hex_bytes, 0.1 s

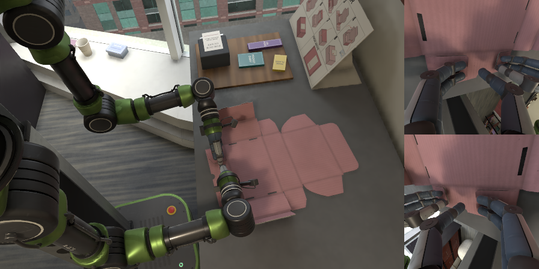R -32 955 424, -10 87 49, 17 50 -85, 22, tips 0 -21 145, 12 18 146, -12 18 146. L -51 955 514, 10 87 -49, 17 -50 -85, 22, tips 0 21 145, 12 -18 146, -12 -19 146. Base. Camera 1789, -10 84 54, 99 11 0

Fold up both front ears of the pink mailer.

8057F47527D37FD801CF380080080080080080080080C80680180C75582C80B806CEA800800800800800800800800800800800800
